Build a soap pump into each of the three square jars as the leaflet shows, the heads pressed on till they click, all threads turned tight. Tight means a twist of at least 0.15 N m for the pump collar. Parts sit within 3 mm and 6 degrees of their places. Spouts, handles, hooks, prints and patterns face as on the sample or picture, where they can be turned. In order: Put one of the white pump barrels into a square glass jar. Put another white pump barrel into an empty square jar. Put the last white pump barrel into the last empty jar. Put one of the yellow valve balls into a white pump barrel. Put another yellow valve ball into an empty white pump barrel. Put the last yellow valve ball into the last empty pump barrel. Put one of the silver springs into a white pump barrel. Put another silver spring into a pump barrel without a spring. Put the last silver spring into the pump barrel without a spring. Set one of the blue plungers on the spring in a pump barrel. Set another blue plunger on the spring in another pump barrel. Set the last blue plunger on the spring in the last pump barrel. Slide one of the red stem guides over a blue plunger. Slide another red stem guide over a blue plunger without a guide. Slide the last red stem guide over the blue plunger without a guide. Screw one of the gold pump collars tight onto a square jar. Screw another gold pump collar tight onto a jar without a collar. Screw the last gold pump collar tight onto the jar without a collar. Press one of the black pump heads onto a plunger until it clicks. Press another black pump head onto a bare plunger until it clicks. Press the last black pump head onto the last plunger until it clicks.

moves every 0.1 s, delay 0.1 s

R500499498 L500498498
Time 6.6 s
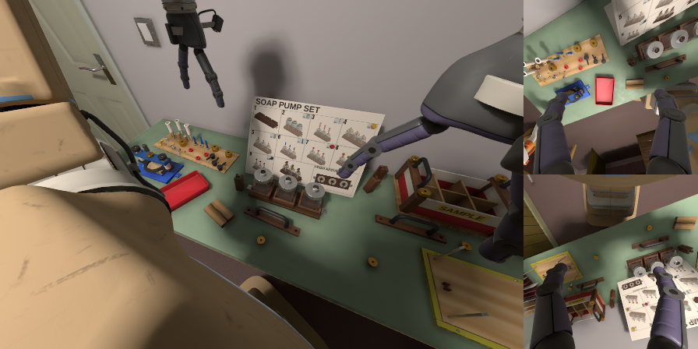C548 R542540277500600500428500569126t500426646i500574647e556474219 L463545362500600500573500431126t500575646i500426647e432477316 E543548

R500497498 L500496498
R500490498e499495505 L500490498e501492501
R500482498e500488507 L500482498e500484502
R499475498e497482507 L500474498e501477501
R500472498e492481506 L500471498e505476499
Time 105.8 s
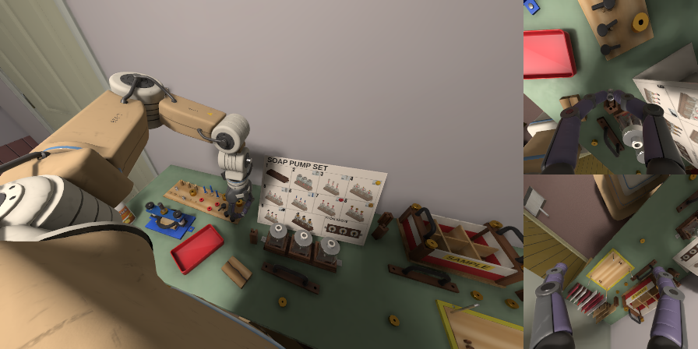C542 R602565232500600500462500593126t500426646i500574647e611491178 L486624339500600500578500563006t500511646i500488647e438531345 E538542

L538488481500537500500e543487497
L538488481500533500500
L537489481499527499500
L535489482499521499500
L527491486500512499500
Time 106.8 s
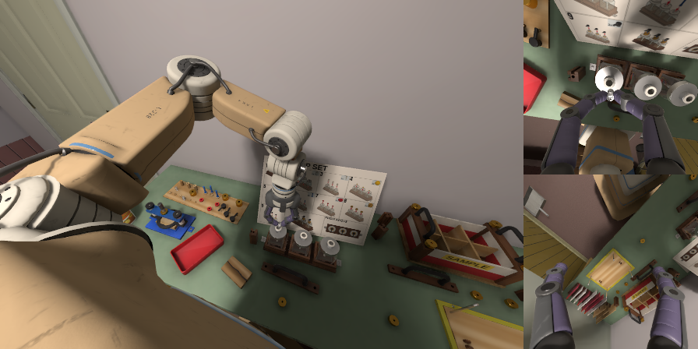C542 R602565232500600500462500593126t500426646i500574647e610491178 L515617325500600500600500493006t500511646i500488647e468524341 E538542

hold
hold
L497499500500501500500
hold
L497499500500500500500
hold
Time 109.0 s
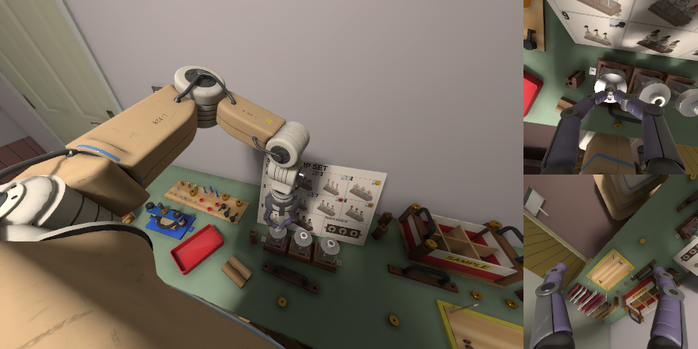C542 R602565232500600500462500593126t500426646i500574647e610491178 L514623327499600499600501492007t500511646i500488647e469529341 E538542

Lt500504500i500496500
Lt500504500i500496500
hold
Li500499500
hold
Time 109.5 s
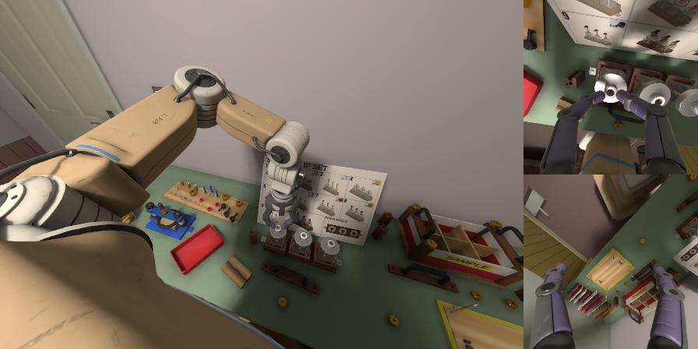C542 R602565232500600500462500593126t500426646i500574647e610491178 L514623327499600499600501492016t500516646i500484647e469529341 E538542

L498497500t500501500i500499500
L496493501
L491490504500498500500t500501500
L478492510500493500500
L464497517500485500500
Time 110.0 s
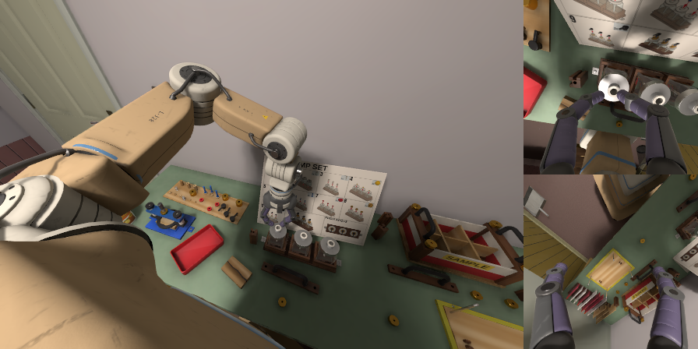C542 R602565232500600500462500593126t500426646i500574647e610491178 L512621328499600500600501494018t500517646i500483647e467527342 E538542

L454503522500477500500e454501509
L450506524500471500500
L450507524500466500500
L449508524500461501500
L450509523500458501500
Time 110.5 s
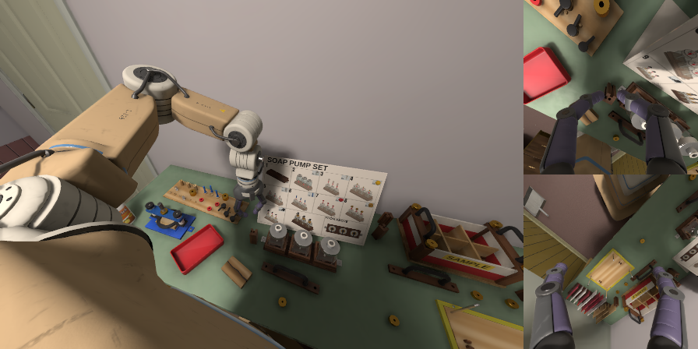C542 R602565232500600500462500593126t500426646i500574647e611491178 L488623340500600499591500542018t500518646i500483647e444529345 E538542

L450508524500455501500
L450507524500453500500
L451507524501452500500
L451508524501452501500e464507487
L451508523501453501500e471505485
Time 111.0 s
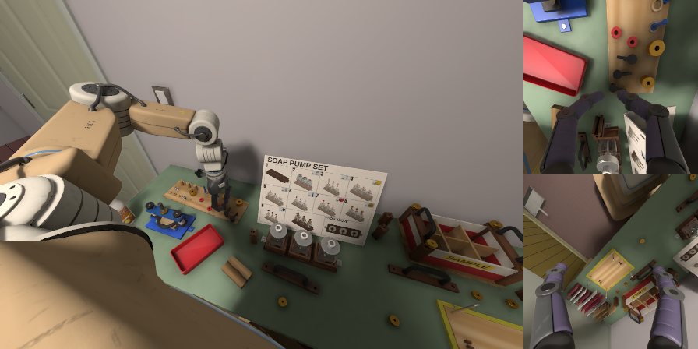C542 R602565232500600500462500593126t500426646i500574647e611491178 L460628354500600499522501598018t500518646i500483647e415535339 E538542

L450508524500453501500
L452507523501455501500
L451507523501457501500
L451507523501461501500
L451507523501465501500
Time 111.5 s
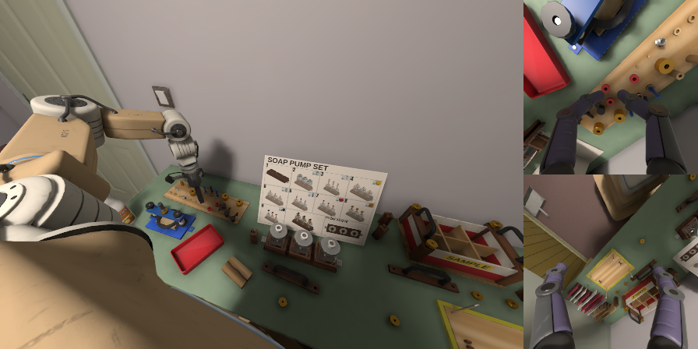C542 R603565232500600500462500593126t500426646i500574647e611491178 L437633366500600499451501587018t500518646i500483647e404538333 E538542

L452508523501469500500
L457508521501477500500
L464508517501485501500
L476508512501492501500
L488507506
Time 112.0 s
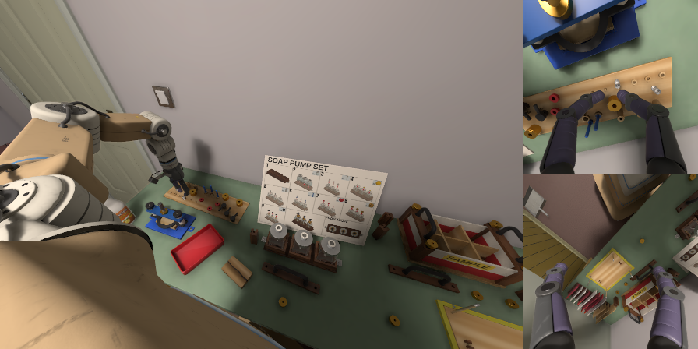C542 R603565232500600500462500593126t500426646i500574647e611491178 L414638377501600499418501557018t500518646i500483647e403541332 E538542

L495503502
hold
hold
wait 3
L501498498
L502498497
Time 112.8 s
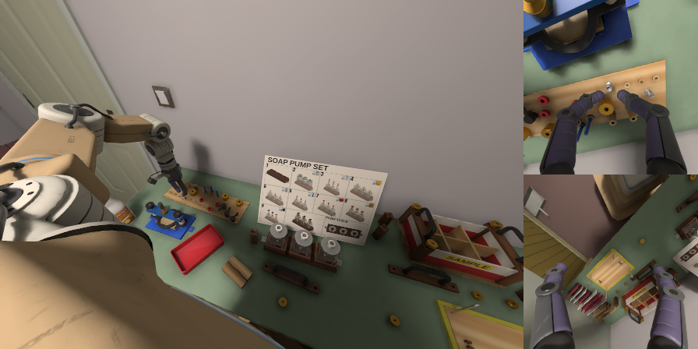C542 R603565232500600500462500593126t500426646i500574647e611491178 L413639378500600500418500557018t500518646i500483647e404542332 E538542

hold
hold
hold
L500502499
L500506498
L500510498
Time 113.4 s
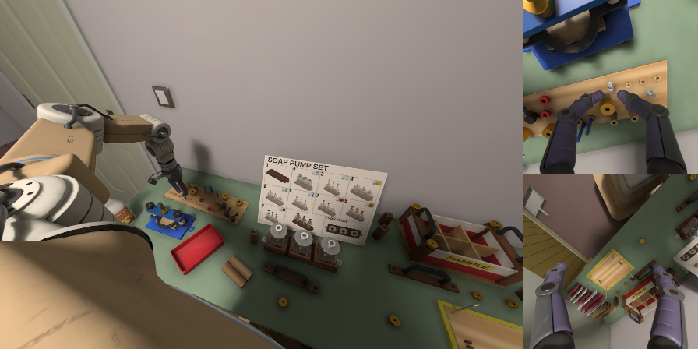C542 R603565232500600500462500593126t500426646i500574647e611491178 L413641378500600500418500557018t500518646i500483647e404542332 E538542

L500512499
L500510499
L501507498
hold
L500499499
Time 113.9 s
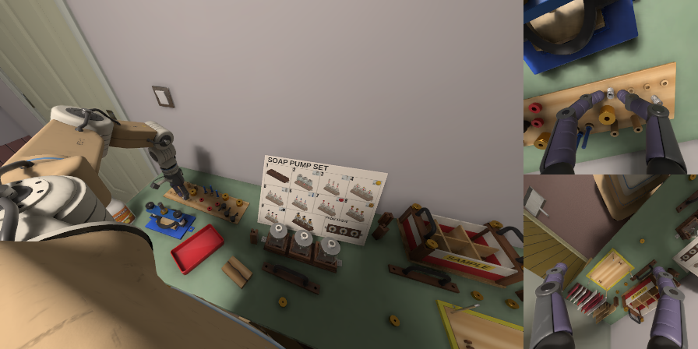C542 R603565232500600500462500593126t500426646i500574647e611491178 L413646378500600500418500557018t500518646i500483647e405544333 E538542

hold
Lt500495500i500506500
hold
Lt500495500
Lt500495500i500506500
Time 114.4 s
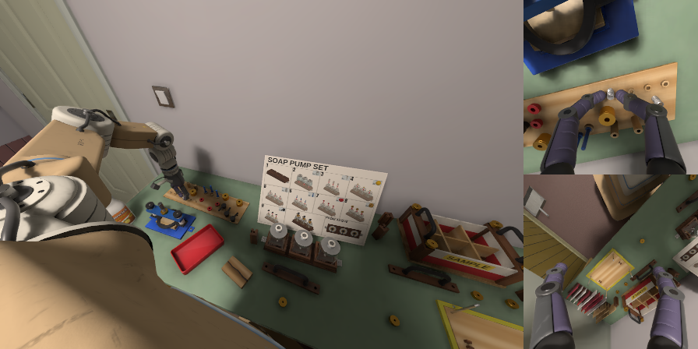C542 R603565232500600500462500593126t500426646i500574647e611491178 L413646378500600500418500557011t500514646i500486647e405544333 E538542

Lt500498499i500503499
Lt500495497i500508496
Lt500492496i500513494
Lt500491496i500514494
hold
